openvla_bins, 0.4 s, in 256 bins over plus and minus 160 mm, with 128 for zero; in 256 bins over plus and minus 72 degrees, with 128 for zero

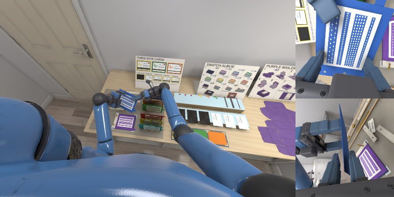R -96 4 783, -91 32 25, 27 1 96, 22. L -188 7 802, 31 0 95, -37 92 12, 87. Base. Head 11 57. Camera 860, 0 -54 -84

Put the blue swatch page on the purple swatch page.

148 123 123 129 128 128 60 128 131 129 126 128 127 190 128 128 128 128 128
